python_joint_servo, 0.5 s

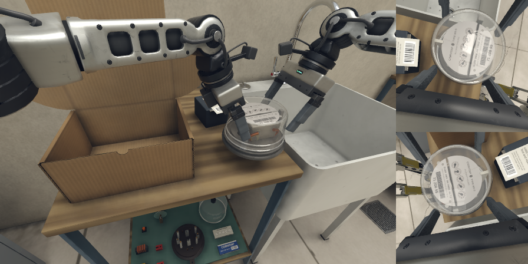R joints 122 56 -122 83 -48 81 -75, 479 -286 131, -3 42 -91, 100 7 0, 110. L joints 106 -5 -99 63 -62 66 -21, 471 -166 127, 2 -41 -91, -100 -7 1, 110. Torso joints 337. Base. Camera 126 -15 373, 78 -13 -61, -17 -99 0
right.servo_j([2.125, 0.981, -2.127, 1.444, -0.844, 1.405, -1.313])
right.gripper.move(0.110)
left.servo_j([1.852, -0.087, -1.724, 1.104, -1.088, 1.148, -0.371])
left.gripper.move(0.110)
torso.move(0.337)
base.move(0.000, 0.000, 0.000)

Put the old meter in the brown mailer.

right.servo_j([2.248, 0.844, -2.066, 1.386, -0.709, 1.503, -1.183])
left.servo_j([1.984, 0.012, -1.619, 1.114, -1.009, 1.265, -0.378])
torso.move(0.338)
